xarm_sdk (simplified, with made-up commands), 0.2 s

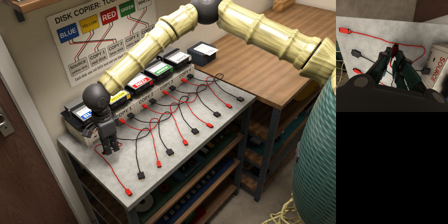R 813 41 84, 1 1 -100, 79 -61 0, 14. Camera 310 626 861, 31 -69 -65, -93 -35 -7
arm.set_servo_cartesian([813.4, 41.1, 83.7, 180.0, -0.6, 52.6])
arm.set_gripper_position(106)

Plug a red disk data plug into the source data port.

arm.set_servo_cartesian([831.6, 27.8, 80.4, 180.0, -0.5, 26.6])
arm.set_gripper_position(1)
